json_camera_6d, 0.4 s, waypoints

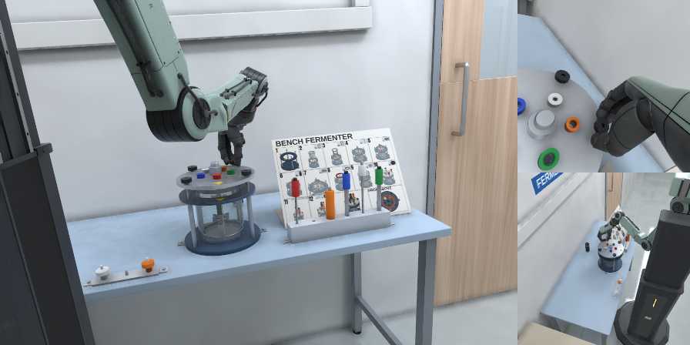R -81 -41 1069, 9 96 25, -54 -17 82, 30, tips 20 31 149, 31 79 150, 8 81 150, -13 51 68. Base. Camera 439, -8 -97 -24
{"arm": {"position": [-0.081, -0.041, 1.069], "rotation": [-0.836, 0.208, -0.508, -0.542, -0.168, 0.824], "gripper": 0.030, "thumb": [0.020, 0.031, 0.149], "index": [0.031, 0.079, 0.150], "middle": [0.008, 0.081, 0.150], "ring": [-0.013, 0.051, 0.068]}, "base": [0.000, 0.000, 0.000]}

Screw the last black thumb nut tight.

{"arm": {"position": [-0.081, -0.041, 1.069], "rotation": [-0.836, 0.208, -0.508, -0.542, -0.169, 0.823], "gripper": 0.050, "thumb": [0.020, 0.021, 0.149], "index": [0.031, 0.090, 0.150], "middle": [0.008, 0.092, 0.150], "ring": [-0.013, 0.050, 0.079]}, "base": [0.000, 0.000, 0.000]}
